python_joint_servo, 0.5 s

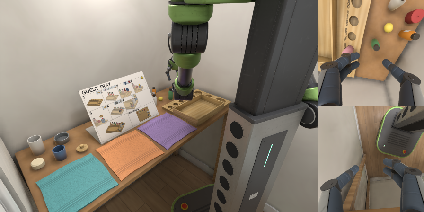R joints 9 -51 133 -38 -65 -108, 168 -297 -13, 0 0 -100, -34 94 0, 55, tips 0 -37 146, 12 36 147, -12 36 147. L joints -28 29 89 -33 -91 -126, 630 -2 158, 7 -6 -100, 84 54 3, 53, tips 0 35 146, 12 -34 146, -12 -34 147. Torso joints 638. Base. Camera -519 574 677, 81 -32 -50, -38 -93 -2
right.servo_j([0.155, -0.898, 2.327, -0.666, -1.141, -1.880])
right.gripper.move(0.055)
right.move_thumb(0.000, -0.037, 0.146)
right.move_index(0.012, 0.036, 0.147)
right.move_middle(-0.012, 0.036, 0.147)
left.servo_j([-0.482, 0.504, 1.561, -0.577, -1.580, -2.206])
left.gripper.move(0.053)
left.move_thumb(0.000, 0.035, 0.146)
left.move_index(0.012, -0.034, 0.146)
left.move_middle(-0.012, -0.034, 0.147)
torso.move(0.638)
base.move(0.000, 0.000, 0.000)

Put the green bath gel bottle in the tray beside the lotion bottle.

right.servo_j([0.156, -0.899, 2.327, -0.666, -1.140, -1.880])
right.move_index(0.012, 0.036, 0.146)
right.move_middle(-0.012, 0.036, 0.146)
left.servo_j([-0.451, 0.539, 1.411, -0.555, -1.515, -2.273])
left.move_middle(-0.012, -0.035, 0.147)
